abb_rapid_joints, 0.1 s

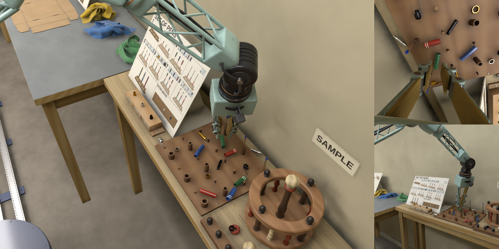R joints 23 56 75 20 50 -100, 937 -283 61, 10 24 -97, -90 43 1, 24. Torso joints 144. Camera 453 -895 869, 35 61 -71, 87 -49 0
MoveAbsJ [22.6,56.3,75.5,19.6,49.9,-99.8], vmax, fine, tool0;
g_MoveTo 24.4;
Set_torso [143.7];

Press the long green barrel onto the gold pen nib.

MoveAbsJ [22.5,55.8,76.6,20.1,48.4,-100.1], vmax, fine, tool0;
